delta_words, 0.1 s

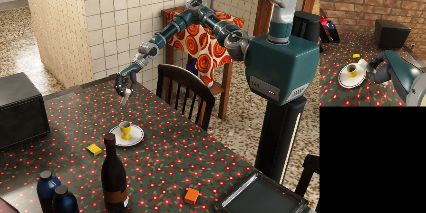R -144 707 1206, 1 83 -56, -96 -14 -22, 14, tips 15 32 124, 24 62 125, 6 62 125, -10 42 56, -22 42 51. Camera 856, 0 54 84, 100 0 0

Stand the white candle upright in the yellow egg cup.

R left 1 up 14 near 23 tipnear 9 cw 3 tipright 2 close 14t503527489i498486495m500487494r500500500l501499500
